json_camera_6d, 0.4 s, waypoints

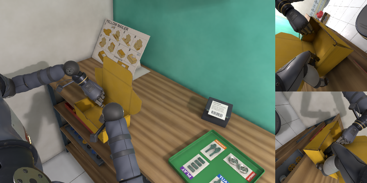R -102 166 832, 34 59 73, -73 -32 60, 1, tips 16 32 123, 18 49 120, 6 47 64, -10 43 56, -22 41 51. L -206 56 976, 16 49 86, -73 -53 44, 37, tips 15 -11 124, 15 -83 125, 6 -44 74, -10 -41 66, -21 -39 60. Base. Camera 1501, 6 -79 -61
{"right": {"position": [-0.102, 0.166, 0.832], "rotation": [-0.589, 0.739, -0.327, -0.733, -0.319, 0.601], "gripper": 0.001, "thumb": [0.016, 0.032, 0.123], "index": [0.018, 0.049, 0.120], "middle": [0.006, 0.047, 0.064], "ring": [-0.010, 0.043, 0.056], "little": [-0.022, 0.041, 0.051]}, "left": {"position": [-0.206, 0.056, 0.976], "rotation": [-0.669, 0.693, -0.269, -0.725, -0.530, 0.439], "gripper": 0.037, "thumb": [0.015, -0.011, 0.124], "index": [0.015, -0.083, 0.125], "middle": [0.006, -0.044, 0.074], "ring": [-0.010, -0.041, 0.066], "little": [-0.021, -0.039, 0.060]}, "base": [0.000, 0.000, 0.000]}

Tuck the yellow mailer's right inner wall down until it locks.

{"right": {"position": [-0.092, 0.160, 0.843], "rotation": [-0.592, 0.737, -0.326, -0.734, -0.327, 0.595], "gripper": 0.000, "thumb": [0.020, 0.071, 0.103], "index": [0.023, 0.026, 0.106], "middle": [0.006, 0.045, 0.063], "ring": [-0.010, 0.043, 0.057], "little": [-0.021, 0.041, 0.052]}, "left": {"position": [-0.194, 0.048, 0.987], "rotation": [-0.671, 0.692, -0.267, -0.723, -0.531, 0.442], "gripper": 0.037, "thumb": [0.015, -0.011, 0.124], "index": [0.015, -0.083, 0.125], "middle": [0.006, -0.043, 0.074], "ring": [-0.010, -0.040, 0.066], "little": [-0.020, -0.039, 0.060]}, "base": [0.000, 0.000, 0.000]}
